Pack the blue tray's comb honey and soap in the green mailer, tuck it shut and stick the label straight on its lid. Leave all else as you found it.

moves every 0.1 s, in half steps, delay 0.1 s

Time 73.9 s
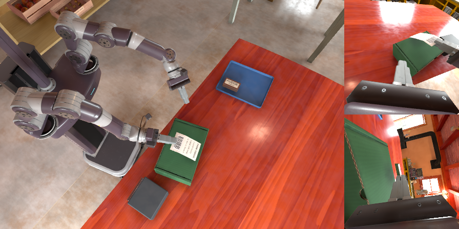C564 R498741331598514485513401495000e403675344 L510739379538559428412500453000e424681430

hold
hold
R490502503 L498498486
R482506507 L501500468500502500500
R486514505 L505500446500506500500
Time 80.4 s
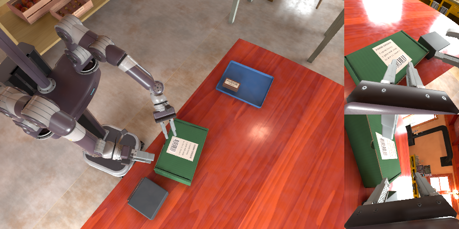C564 R472740311595527487526404491070e388662331 L491746342527559424406500466043e420684414

L473466580500502500515
L475470571
L478476561502500501506
L482482544
L487486528
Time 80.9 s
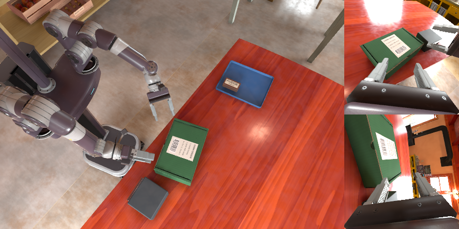C564 R472740311595527487526404491070e388663331 L485738361528559424406500466070e410676426

L492494514
hold
L499498502
hold
hold
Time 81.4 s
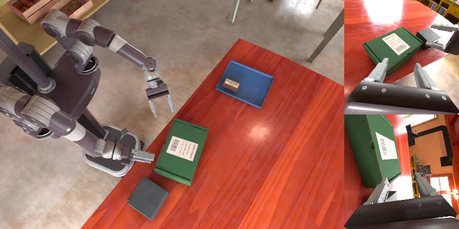C564 R472740311595527486526404491070e388663331 L484737363527559424406500466070e408674427

hold
hold
L498498503
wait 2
L497498500
hold
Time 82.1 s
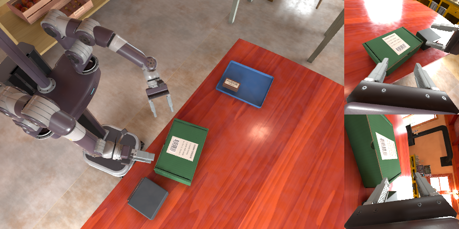C564 R472740311595527486526404491070e388663331 L484737364527559424406500466070e408674427

hold
hold
hold
hold
hold
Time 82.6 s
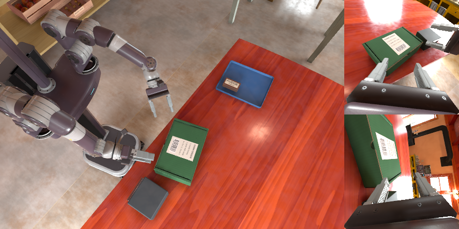C564 R472740311595527486526404491070e388663331 L484737364527559424406500466070e408674427

done
